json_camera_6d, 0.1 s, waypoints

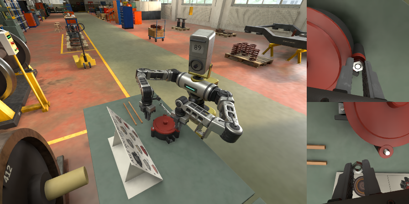R -40 108 966, 0 82 57, 68 42 -60, 16. L 166 172 945, 0 82 57, 73 39 -56, 16. Base. Camera 774, 0 -82 -58
{"right": {"position": [-0.040, 0.108, 0.966], "rotation": [0.736, -0.388, 0.554, 0.677, 0.424, -0.602], "gripper": 0.016}, "left": {"position": [0.166, 0.172, 0.945], "rotation": [0.689, -0.417, 0.593, 0.725, 0.395, -0.564], "gripper": 0.016}, "base": [0.000, 0.000, 0.000]}

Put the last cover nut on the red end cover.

{"right": {"position": [-0.040, 0.108, 0.967], "rotation": [0.744, -0.383, 0.548, 0.668, 0.431, -0.606], "gripper": 0.013}, "left": {"position": [0.167, 0.172, 0.945], "rotation": [0.989, 0.087, -0.120, -0.149, 0.565, -0.811], "gripper": 0.013}, "base": [0.000, 0.000, 0.001]}
